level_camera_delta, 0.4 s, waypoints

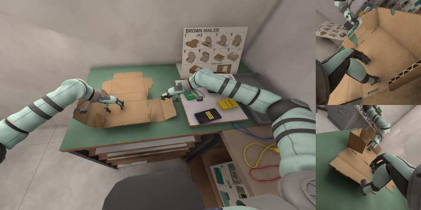R 68 452 360, -24 97 0, -97 -24 -1, 29, tips 13 11 91, 13 68 91, 5 37 62. L -219 486 327, 2 100 0, -94 2 -35, 52, tips 13 -7 105, 18 -71 105, 3 -72 105. Base. Head -8 44. Camera 502, 2 80 59, 100 -2 0

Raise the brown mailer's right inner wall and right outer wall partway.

R494537496500500501501t500500500i500500500m500500500 L501508500500500500501t500500500i500500500m500500500 B500500500 E500500
